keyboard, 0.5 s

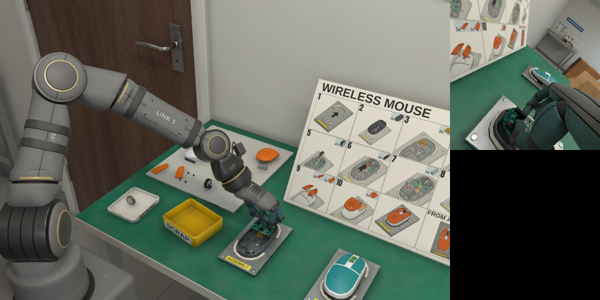R 73 714 789, 10 99 12, 81 -1 -58, 5, tips 15 26 90, 16 49 92, 6 37 54. Base. Camera 756, -1 55 83, 100 2 0

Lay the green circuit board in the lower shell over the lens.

> f6 w2 l1 x5
